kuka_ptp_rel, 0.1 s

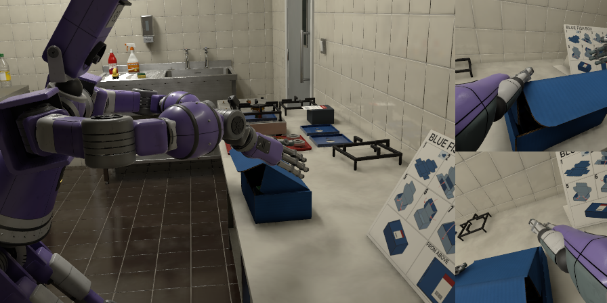R joints 128 57 -102 101 91 -35 78, 598 -125 1039, 1 78 -63, 96 -19 -22, 29, tips 56 104 74, 27 143 97, 5 153 102, -18 144 97. L joints 98 59 -78 110 65 -33 64, 564 103 967, 4 -62 -78, -99 8 -12, 28, tips 56 -104 74, 27 -140 101, 4 -154 102, -17 -145 97. Torso joints 407. Base. Camera 419 -1331 1420, 7 96 -28, 100 -8 -4

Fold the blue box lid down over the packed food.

R: PTP_REL {A1 0.10, A2 -1.13, A3 0.18, A4 -1.90, A5 2.60, A6 -1.77, A7 -6.18}
R: GRIP(29.6)
L: PTP_REL {A1 0.08, A2 0.03, A3 -0.01, A4 0.00, A5 0.09, A6 0.00, A7 -0.05}
L: SET_index({index_x 0.0, index_y 0.1, index_z -0.9})
